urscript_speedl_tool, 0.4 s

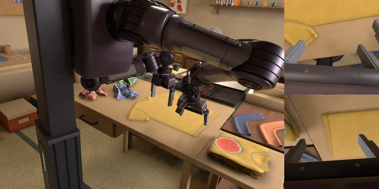R 263 452 825, 28 88 38, -80 0 61, 110. L 119 408 914, 0 100 0, 62 0 -79, 110. Base. Camera 1332, 2 39 92, 100 -6 0

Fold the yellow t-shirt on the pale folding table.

speedl(in_tool([0.003, 0.004, 0.015, 0.00, -0.02, 0.00]), a=5) # right
rq_move(93) # right
speedl(in_tool([-0.024, -0.036, 0.032, 0.03, 0.17, -0.09]), a=5) # left
rq_move(93) # left
set_base([0.000, 0.000, 0.000])
